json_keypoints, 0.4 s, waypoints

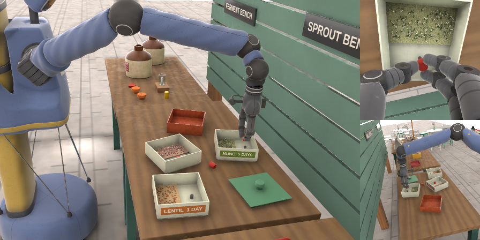R 849 -709 79, 1 8 -100, 27 96 8, 3, tips 0 -13 175, 15 14 178, -15 11 177. Base. Camera 290 -1808 706, 23 87 -43, 97 -24 4
{"arm": {"points": [847.9, -718.7, 199.1, 845.7, -720.1, 78.6, 851.8, -698.1, 80.4], "thumb": [0.0, -12.6, 174.7], "index": [15.2, 14.2, 177.6], "middle": [-15.2, 11.4, 176.7]}, "base": [0.0, 0.0, 0.000]}

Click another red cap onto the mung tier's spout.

{"arm": {"points": [850.0, -720.0, 165.2, 848.9, -720.3, 44.8, 854.2, -701.1, 46.4], "thumb": [0.0, 13.4, 160.0], "index": [15.2, -9.3, 166.6], "middle": [-15.2, -8.7, 167.5]}}
